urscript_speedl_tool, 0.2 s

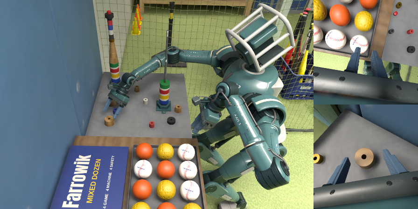R -231 968 1026, -48 71 -51, -73 0 68, 74. L 170 736 705, -42 91 1, 1 0 100, 24. Base. Camera 1030, 2 66 75, 100 -2 0

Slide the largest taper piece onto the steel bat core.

speedl(in_tool([-0.028, -0.032, 0.119, 0.00, 0.00, 0.00]), a=5) # right
rq_move(83) # right
speedl(in_tool([0.000, 0.000, 0.000, 0.00, 0.00, 0.00]), a=5) # left
rq_move(198) # left
set_base([0.000, 0.000, 0.00])
